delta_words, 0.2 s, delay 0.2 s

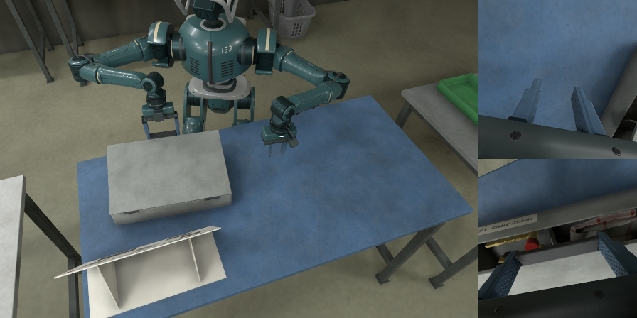R -270 928 880, 6 97 -25, 98 -1 21, 100. L 149 907 776, 0 100 -1, -98 0 -21, 40. Base. Camera 1075, 1 77 63, 100 -2 0

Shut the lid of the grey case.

R down 55 away 9 tipaway 6 tipleft 2 close 10 L right 0 B500500500
